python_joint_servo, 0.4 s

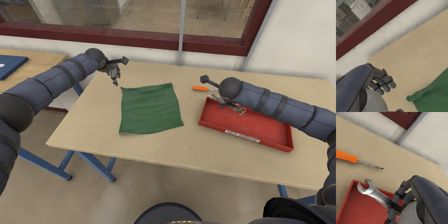R joints 49 56 -62 112 28 -96 95, 527 -337 66, 3 -3 -100, 67 -74 4, 1, tips 18 36 106, 18 60 107, 6 45 63, -10 43 56, -22 42 51. L joints 78 19 -86 50 59 -49 36, 764 151 83, 3 0 -100, -100 8 -3, 42, tips 15 -18 124, 21 -75 126, 4 -75 125, -12 -75 122, -28 -77 109. Torso joints 682. Base. Camera 125 -12 586, 61 -10 -79, -16 -99 0
right.servo_j([0.850, 0.977, -1.075, 1.950, 0.488, -1.670, 1.657])
right.gripper.move(0.001)
right.move_thumb(0.018, 0.036, 0.106)
right.move_index(0.018, 0.060, 0.107)
right.move_middle(0.006, 0.045, 0.063)
right.move_ring(-0.010, 0.043, 0.056)
right.move_little(-0.022, 0.042, 0.051)
left.servo_j([1.362, 0.339, -1.507, 0.879, 1.037, -0.854, 0.624])
left.gripper.move(0.042)
left.move_thumb(0.015, -0.018, 0.124)
left.move_index(0.021, -0.075, 0.126)
left.move_middle(0.004, -0.075, 0.125)
left.move_ring(-0.012, -0.075, 0.122)
left.move_little(-0.028, -0.077, 0.109)
torso.move(0.682)
base.move(0.000, 0.000, 0.000)

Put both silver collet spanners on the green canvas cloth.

right.servo_j([0.894, 0.894, -1.115, 1.917, 0.473, -1.667, 1.619])
right.gripper.move(0.000)
right.move_thumb(0.019, 0.040, 0.104)
right.move_index(0.018, 0.056, 0.105)
left.servo_j([1.361, 0.339, -1.507, 0.878, 1.036, -0.852, 0.624])
left.move_little(-0.027, -0.078, 0.109)
